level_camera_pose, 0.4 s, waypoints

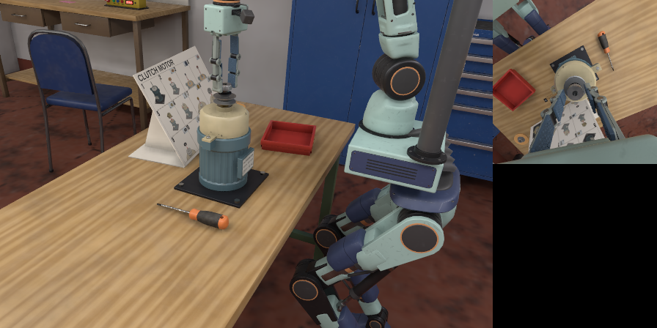R -40 311 1037, 0 100 0, -61 0 -79, 46. Base. Camera 606, 2 46 89, 100 -4 0
R490578509500600500439500421046 B500500500

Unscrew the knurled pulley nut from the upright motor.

R490578509500600500400500505046
